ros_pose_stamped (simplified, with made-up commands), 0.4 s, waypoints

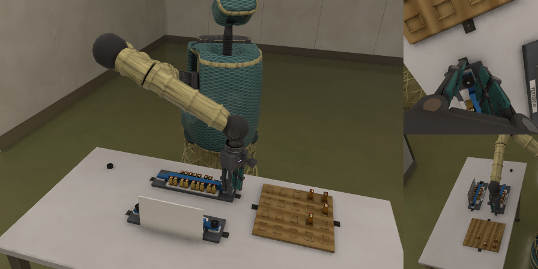R 615 -20 933, 1 1 -100, 57 -82 0, 31. Base. Camera 1622 -180 1703, -87 4 -49, 3 100 2
pose: {position: {x: 0.6154, y: -0.0199, z: 0.9329}, orientation: {x: -0.955, y: -0.298, z: -0.005, w: 0.002}}
gripper: {position: 0.0312}
base: {forward: 0.0000, left: 0.0000, turn_left: 0.000}

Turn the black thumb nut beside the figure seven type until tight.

pose: {position: {x: 0.6032, y: -0.0135, z: 0.9326}, orientation: {x: -0.731, y: -0.682, z: -0.003, w: 0.001}}
base: {forward: 0.0001, left: 0.0000, turn_left: 0.000}
